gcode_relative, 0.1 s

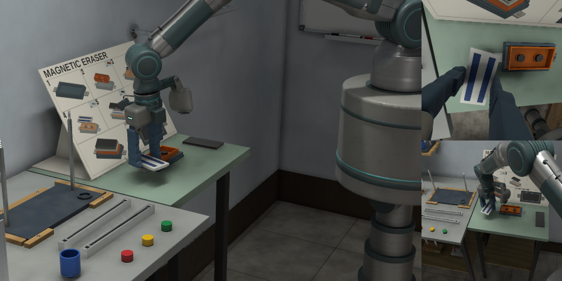R 322 594 59, 3 -13 -99, 11 -98 13, 50. Camera -1017 1556 691, 71 -61 -34, -65 -76 2

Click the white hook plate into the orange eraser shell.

G91 G1 X4.7 Y-7.0 Z0.1 A0.0 B0.0 C-6.8 S40.8
